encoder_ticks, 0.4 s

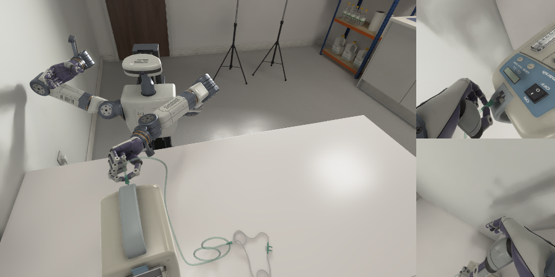R joints 34 113 50 135 -96 80 -21, 294 -265 1184, 87 47 15, 48 -88 0, 96, tips 15 -12 123, 21 106 124, 4 106 125, -13 107 122, -28 104 102. L joints 140 12 -127 75 -135 21 -172, 742 -1 1083, 98 22 0, -22 98 0, 0, tips 18 -35 106, 19 -54 109, 7 -45 64, -10 -43 57, -22 -41 52. Torso joints 351. Camera 1162 168 1628, -72 11 -69, 12 99 3
2437,3337,2619,3580,950,2961,1815,96,15,-12,123,21,106,124,4,106,125,-13,107,122,-28,104,102,3642,2180,608,2904,510,2288,97,0,18,-35,106,19,-54,109,7,-45,64,-10,-43,57,-22,-41,52,351

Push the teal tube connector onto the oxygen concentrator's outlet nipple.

2437,3337,2619,3580,950,2961,1814,96,15,-12,123,21,106,124,4,106,125,-13,107,122,-28,104,102,3633,2187,617,2912,489,2296,105,0,18,-39,103,19,-49,107,7,-45,64,-11,-43,57,-21,-41,52,351
